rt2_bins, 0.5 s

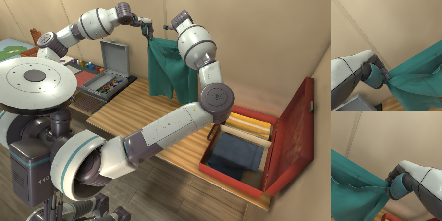R 892 -193 550, 26 0 -97, 97 0 26, 0, tips 18 55 150, 30 69 155, 5 70 154. L 887 106 556, 26 -1 -97, -97 0 -26, 0, tips 11 -59 148, 28 -62 152, 5 -74 156. Base. Camera -77 -621 1006, 62 41 -67, 51 -86 -4

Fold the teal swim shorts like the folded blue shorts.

0 128 128 128 128 128 128 255 128 128 128 128 128 128 128 128 128 128 128 128 128 128 128 255 128 128 128 128 128 128 128 128 128 128 128 128
